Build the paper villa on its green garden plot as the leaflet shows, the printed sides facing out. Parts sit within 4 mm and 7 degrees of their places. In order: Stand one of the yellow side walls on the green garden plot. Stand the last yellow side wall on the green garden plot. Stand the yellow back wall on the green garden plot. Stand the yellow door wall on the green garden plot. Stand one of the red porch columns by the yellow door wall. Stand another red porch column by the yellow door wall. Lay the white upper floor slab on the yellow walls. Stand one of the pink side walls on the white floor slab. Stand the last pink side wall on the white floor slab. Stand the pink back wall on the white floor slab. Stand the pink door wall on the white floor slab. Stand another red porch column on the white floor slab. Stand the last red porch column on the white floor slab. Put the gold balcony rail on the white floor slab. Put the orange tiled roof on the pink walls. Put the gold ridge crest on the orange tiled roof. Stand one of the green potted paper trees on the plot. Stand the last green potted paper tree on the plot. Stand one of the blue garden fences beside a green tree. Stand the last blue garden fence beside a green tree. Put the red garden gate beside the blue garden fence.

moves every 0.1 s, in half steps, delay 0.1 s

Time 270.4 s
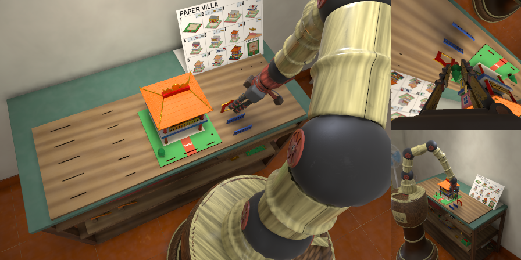C562 R553711390471594516453500412027e564554331

R433512420499482502500
R441524436499486502500
R453544453498490501500
R465556473498492501500
R475562486
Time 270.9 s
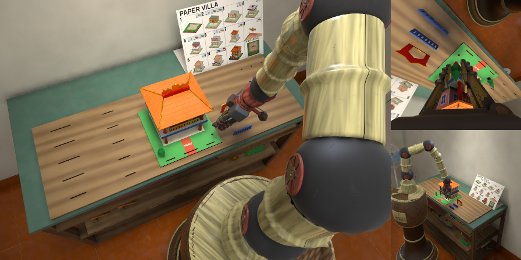C562 R539716375468594512464499407027e556554326

R487556498
R493542498
R499526498502500501500
R501512498
R501502498
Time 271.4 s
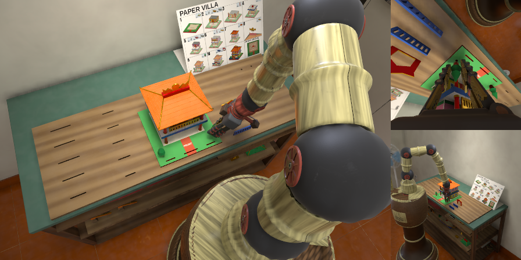C562 R536730373468594510466499406027e555565330

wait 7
R499498498
hold
hold
hold
R497500497
R495502497
